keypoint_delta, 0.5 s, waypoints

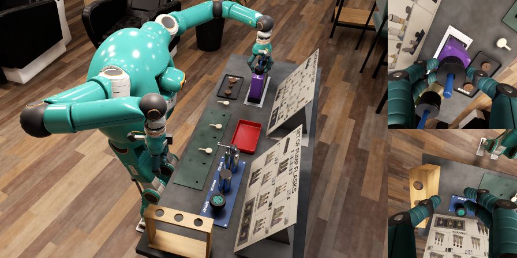R -105 774 658, 0 100 0, 5 0 100, 36, tips 0 -27 145, 12 26 147, -12 26 147. L 321 879 1360, 3 100 0, -99 3 -15, 40, tips 0 29 145, 12 -28 147, -12 -28 146. Base. Camera 1866, 0 69 73, 100 0 0

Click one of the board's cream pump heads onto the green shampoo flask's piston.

R500500500500500504500500495t500500500i500500500m500500500 L500500500489500498511499501t500505500i500494499m500494500 B500500500
